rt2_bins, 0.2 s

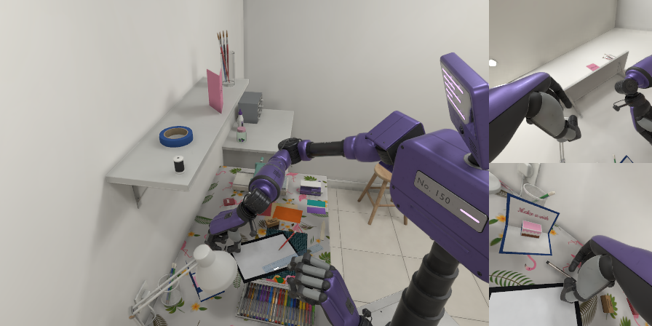R 794 -459 15, -1 0 -100, 86 -51 -1, 9, tips 29 57 195, 31 108 198, 10 76 130, -17 70 116, -37 68 104. L 691 -53 291, 67 -74 -12, 4 20 -98, 12, tips 29 -55 196, 30 -110 198, 11 -76 130, -17 -71 116, -38 -69 104. Camera 1043 527 1149, -28 -79 -54, -94 34 -1

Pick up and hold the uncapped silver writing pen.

0 128 128 121 128 128 128 242 128 128 128 128 128 128 128 128 128 128 128 128 128 128 128 128 128 128 128 128 128 237 128 128 128 128 128 128 128 128 128 128 128 128 128 128 128
